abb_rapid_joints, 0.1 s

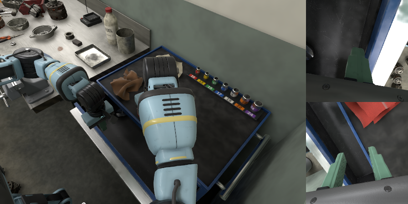R joints 102 30 -76 84 90 -97 -20, 530 -145 281, 2 10 -99, 96 -27 -1, 41. L joints 85 20 -86 100 73 -91 -11, 416 40 109, 0 0 -100, -100 2 0, 0. Torso joints 496. Base. Camera 298 -381 761, 44 45 -78, 73 -69 1
T_ROB_R: MoveAbsJ [101.7,29.8,-76.4,84.5,90.1,-97.5,-19.8], vmax, fine, tool0;
T_ROB_R: g_MoveTo 40.5;
T_ROB_L: MoveAbsJ [85.3,19.7,-86.5,99.8,73.3,-90.5,-11.4], vmax, fine, tool0;
T_ROB_L: g_MoveTo 0.0;
Set_torso [496.0];
Set_base [0.0,0.0,0.0];

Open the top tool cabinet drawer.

T_ROB_R: MoveAbsJ [101.6,29.8,-76.5,84.6,90.1,-97.4,-19.7], vmax, fine, tool0;
T_ROB_L: MoveAbsJ [84.3,20.6,-87.4,103.7,72.3,-90.4,-8.2], vmax, fine, tool0;
Set_base [0.0,-0.1,0.0];
